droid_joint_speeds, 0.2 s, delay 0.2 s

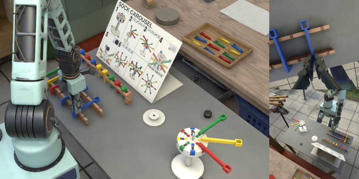R joints -52 34 -7 133 14 14 29, 268 246 56, 0 -1 -100, 7 -100 1, 6. Torso joints 393. Base. Camera -121 -688 1152, 41 57 -71, 82 -58 0

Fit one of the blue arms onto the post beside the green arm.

[-0.11, -0.30, -0.14, 0.05, -0.08, 0.26, 0.05, 1.00, 0.000, 0.000, 0.000, 0.00]
